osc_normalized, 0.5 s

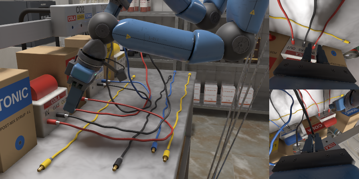R 525 111 285, 42 31 -86, 1 94 34, 12. L 546 338 90, 42 6 -91, -14 99 0, 21. Base. Camera 209 966 364, 24 -92 -31, -97 -25 0

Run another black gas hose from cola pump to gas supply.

[0.111, 0.047, 0.084, 0.000, 0.000, 0.000, 1.00, -0.156, 0.187, 0.056, -0.005, -0.004, 0.193, 0.56, 0.000, 0.000, 0.000]
